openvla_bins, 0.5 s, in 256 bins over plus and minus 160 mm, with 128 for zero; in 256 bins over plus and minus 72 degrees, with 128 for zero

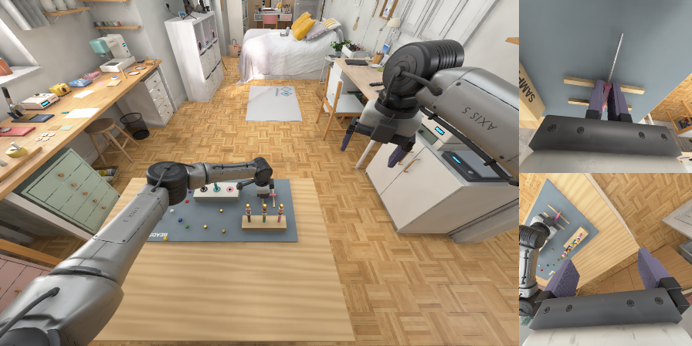R 256 -52 407, 0 66 75, 85 40 -35, 94. L 21 99 808, 9 66 75, 0 -75 66, 11. Base. Camera 701, 0 -66 -75

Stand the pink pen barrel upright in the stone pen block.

128 128 128 128 128 128 255 127 119 117 128 137 140 1 128 128 128
